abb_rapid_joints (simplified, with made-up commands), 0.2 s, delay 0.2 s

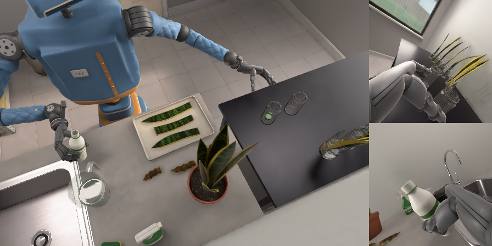R joints 42 51 -80 136 -40 -67 150, 456 -100 270, 62 71 -33, 78 -53 34, 37, tips 16 17 123, 26 69 125, 6 73 125, -15 76 121. L joints -31 36 48 84 34 -11 93, 303 794 164, 94 9 -34, 10 -100 0, 96, tips 17 13 122, 29 -106 123, 6 -107 125, -18 -107 121. Torso joints 395. Camera 893 224 1134, -45 11 -89, 27 96 -1
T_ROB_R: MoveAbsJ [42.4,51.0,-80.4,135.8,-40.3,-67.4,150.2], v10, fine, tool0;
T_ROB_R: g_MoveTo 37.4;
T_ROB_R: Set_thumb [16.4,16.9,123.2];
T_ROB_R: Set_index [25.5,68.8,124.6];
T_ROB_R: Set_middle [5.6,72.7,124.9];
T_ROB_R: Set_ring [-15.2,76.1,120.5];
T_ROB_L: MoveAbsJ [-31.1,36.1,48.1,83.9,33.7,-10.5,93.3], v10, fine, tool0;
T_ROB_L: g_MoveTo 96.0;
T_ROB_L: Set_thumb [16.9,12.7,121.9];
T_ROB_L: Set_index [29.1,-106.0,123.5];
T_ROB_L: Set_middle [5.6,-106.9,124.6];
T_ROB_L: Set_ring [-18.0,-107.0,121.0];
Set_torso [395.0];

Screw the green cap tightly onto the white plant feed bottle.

T_ROB_R: MoveAbsJ [42.5,51.1,-80.4,135.8,-40.2,-67.4,150.2], v10, fine, tool0;
T_ROB_R: g_MoveTo 23.0;
T_ROB_R: Set_thumb [20.0,47.9,115.2];
T_ROB_R: Set_index [24.5,51.0,119.6];
T_ROB_R: Set_middle [5.6,62.0,121.9];
T_ROB_R: Set_ring [-15.3,73.0,120.1];
T_ROB_L: MoveAbsJ [-30.7,36.2,47.9,83.3,33.6,-10.4,93.3], v20, fine, tool0;
